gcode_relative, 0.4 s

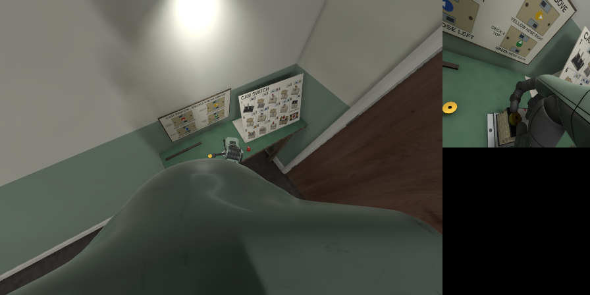R 501 -156 73, 3 -1 -100, 95 -31 3, 0, tips 9 42 128, 36 70 130, 8 53 85, -13 49 75. Camera 92 -14 965, 44 -10 -89, -22 -98 0

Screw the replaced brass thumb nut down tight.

G91 G1 X-0.6 Y-0.1 Z-0.8 A0.1 B0.4 C0.0 S0.0
M100 (thumb) 4.3 -2.2 -0.1
M100 (index) -3.3 1.3 0.0
